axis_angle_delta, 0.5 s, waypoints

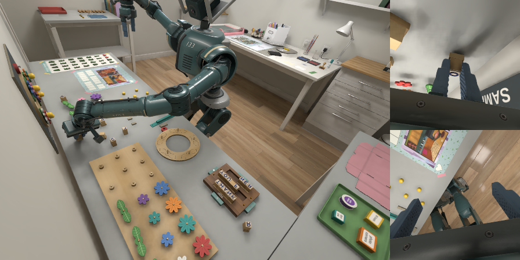R 331 -331 282, 0 -1 -100, -51 -86 1, 110. L 657 207 34, 30 -45 -84, 92 37 14, 17. Base. Camera 517 865 598, -40 -64 -66, -90 42 13

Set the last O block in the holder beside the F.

right position: 0.0 0.0 0.0
left position: -5.6 3.9 5.7; rotation: -0.01 0.16 -0.99 15.9; gripper: 1.1
base: 0.0 0.0 0.0
